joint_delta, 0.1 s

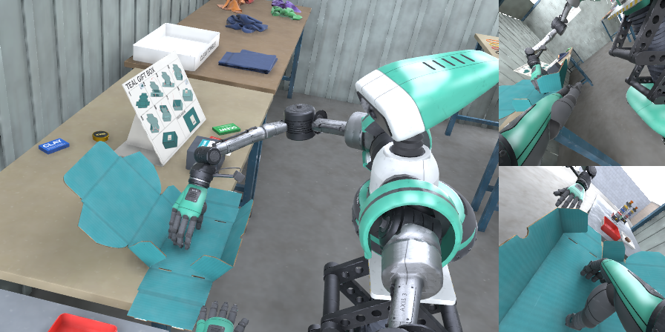R joints 85 33 -87 83 102 -52 -42, 541 -17 817, 1 1 -100, 13 99 1, 79, tips 15 0 124, 21 93 125, 4 94 125, -13 95 122, -28 95 107. L joints 24 82 -38 98 136 -64 -99, 384 307 776, 1 -28 -96, -4 96 -28, 28, tips 55 -104 74, 27 -144 96, 5 -151 106, -18 -145 97, -40 -122 85. Torso joints 204. Base. Camera 306 1053 1683, 8 -86 -50, -98 -17 12

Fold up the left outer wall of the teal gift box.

R493499498494501501493485t501504501m500498501r500500500l500500500 L466435488438520510430501t500500500i500500500m500497496r500500500 B500500500
